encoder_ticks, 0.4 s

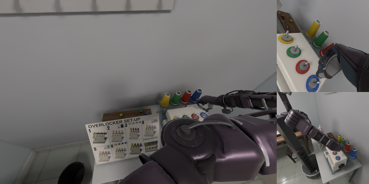R joints 64 135 -119 93 -3 32 84, 66 -574 262, 5 5 -100, 97 -22 4, 14, tips 14 20 91, 14 56 92, 6 37 57, -8 35 50, -18 34 46. Torso joints 770. Base. Head -45 46. Camera 105 -61 752, 49 -49 -72, -71 -71 0
2781,3589,692,3104,2011,2414,3005,14,14,20,91,14,56,92,6,37,57,-8,35,50,-18,34,46,770,0,0,2048,1536,2572

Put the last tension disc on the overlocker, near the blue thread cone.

2825,3629,628,3075,2047,2374,3020,10,14,21,90,14,52,90,6,37,57,-9,35,50,-17,34,45,771,0,0,2048,1538,2572
